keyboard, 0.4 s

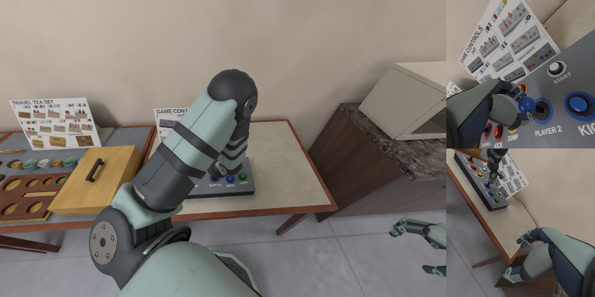R 407 385 44, 0 100 0, -24 0 97, 53, tips 13 6 105, 20 72 105, 5 72 105, -8 34 55. L -44 601 373, 0 100 0, 44 0 -90, 27, tips 13 -20 105, 21 -60 105, 6 -59 105, -8 -34 51. Base. Head 36 49. Camera 1518, 0 76 65, 100 0 0

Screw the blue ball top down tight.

L> f1 e31 l1 x15 ring 0 0 -2
